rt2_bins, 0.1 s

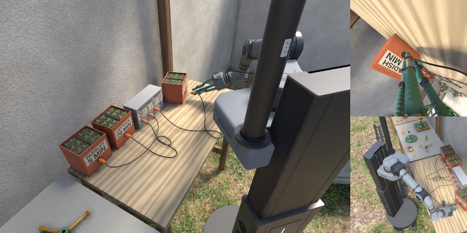R 688 55 860, 35 81 -47, -30 -38 -87, 18. Base. Camera -386 442 1590, 75 -17 -63, -26 -97 -4

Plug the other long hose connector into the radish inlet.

0 129 130 127 131 127 128 240 128 128 128
